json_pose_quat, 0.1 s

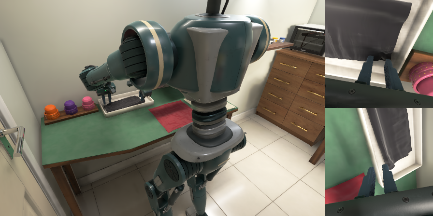R 467 29 834, 45 -2 -89, 89 -4 45, 16. L 614 201 780, 17 0 -99, 3 100 1, 24. Base. Camera -383 434 1374, 70 -46 -55, -54 -84 2
{"right": {"position": [0.467, 0.029, 0.834], "rotation": [0.169, 0.703, 0.672, 0.158], "gripper": 0.016}, "left": {"position": [0.614, 0.201, 0.780], "rotation": [0.085, 0.016, 0.996, 0.003], "gripper": 0.024}, "base": [0.000, 0.000, 0.000]}

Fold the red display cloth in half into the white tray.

{"left": {"position": [0.613, 0.201, 0.790], "rotation": [0.093, 0.074, 0.993, 0.016]}}
